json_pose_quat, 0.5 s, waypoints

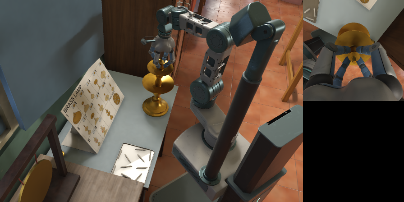R 499 25 328, 0 0 -100, 42 -91 0, 28, tips 0 -24 156, 24 0 156, 0 23 156, -24 0 157. Base. Camera -376 748 1217, 55 -43 -72, -56 -83 7
{"arm": {"position": [0.499, 0.025, 0.328], "rotation": [0.002, 0.976, 0.217, 0.002], "gripper": 0.028, "thumb": [0.000, -0.024, 0.156], "index": [0.024, 0.000, 0.156], "middle": [0.000, 0.023, 0.156], "ring": [-0.024, 0.000, 0.157]}, "base": [0.000, 0.000, 0.000]}

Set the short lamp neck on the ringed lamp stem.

{"arm": {"position": [0.499, 0.025, 0.329], "rotation": [-0.001, 0.694, 0.720, 0.002], "gripper": 0.029, "index": [0.023, 0.000, 0.156]}}
